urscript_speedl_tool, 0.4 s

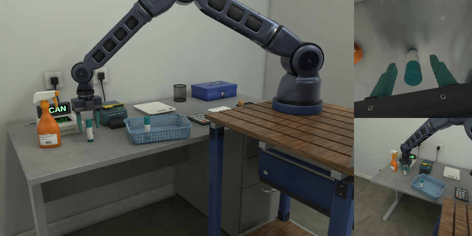R -366 398 1202, 0 100 0, 84 0 55, 60. Camera 464, 0 29 96, 100 1 0

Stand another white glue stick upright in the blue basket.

speedl(in_tool([0.000, 0.000, 0.041, 0.00, 0.00, 0.00]), a=5)
rq_move(115)
